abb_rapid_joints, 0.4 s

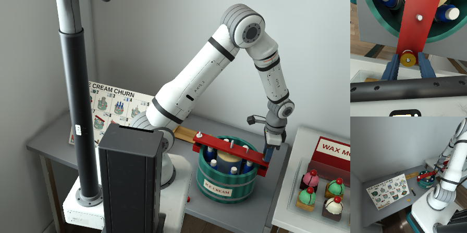R joints 58 33 118 -1 29 -150, 306 -390 955, -1 0 -100, 100 5 -1, 36. Torso joints 599. Base. Camera -750 -182 1852, 80 11 -59, 18 -98 6
MoveAbsJ [57.6,33.1,118.0,-0.5,29.1,-150.3], vmax, fine, tool0;
g_MoveTo 36.2;
Set_torso [599.2];
Set_base [0.0,0.0,0.0];

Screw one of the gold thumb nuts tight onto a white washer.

MoveAbsJ [57.6,33.1,117.9,-0.6,29.2,-150.2], vmax, fine, tool0;
g_MoveTo 22.2;
